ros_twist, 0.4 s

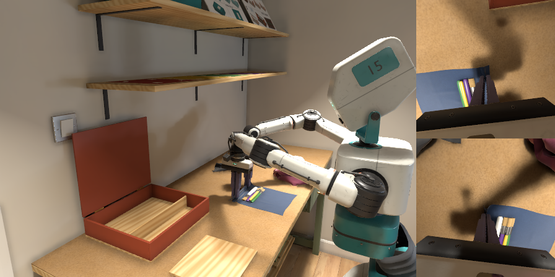R 559 -156 22, 5 0 -100, -100 -1 -5, 2. L 558 -18 22, 4 0 -100, 100 1 4, 6. Base. Camera 30 1109 596, 49 -83 -25, -86 -51 -1

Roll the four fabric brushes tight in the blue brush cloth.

right_twist: {linear: {x: -0.030, y: 0.000, z: 0.034}, angular: {x: 0.07, y: -0.21, z: 0.01}}
right_gripper: {position: 0.000}
left_twist: {linear: {x: -0.031, y: 0.001, z: 0.037}, angular: {x: -0.05, y: -0.24, z: -0.02}}
left_gripper: {position: 0.007}
cmd_vel: {linear: {x: 0.000, y: 0.000}, angular: {z: 0.000}}
